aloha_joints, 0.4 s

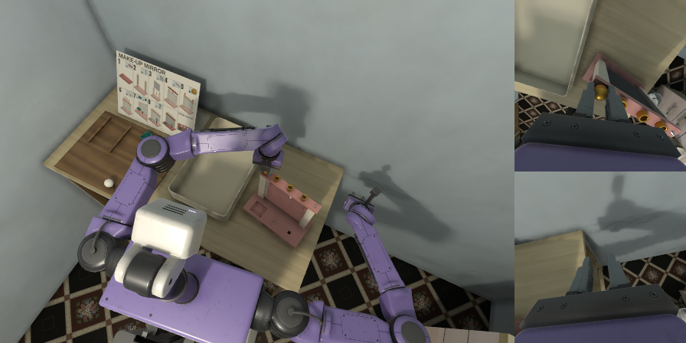R joints 83 89 81 115 -121 -51 -110, 553 -441 925, 70 -12 -71, -17 -98 -1, 30. L joints 99 2 92 72 59 117 35, 497 -76 1039, 0 0 -100, 6 -100 0, 23. Torso joints 750. Base. Camera 45 -143 1935, 44 10 -89, 30 -95 4
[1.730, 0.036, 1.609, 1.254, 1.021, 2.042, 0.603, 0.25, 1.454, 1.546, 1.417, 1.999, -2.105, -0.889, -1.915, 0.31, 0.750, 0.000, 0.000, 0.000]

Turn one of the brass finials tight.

[1.797, 0.037, 1.523, 1.257, 1.154, 1.956, -0.353, 0.19, 1.454, 1.546, 1.418, 1.998, -2.104, -0.890, -1.915, 0.31, 0.750, 0.000, 0.000, 0.000]
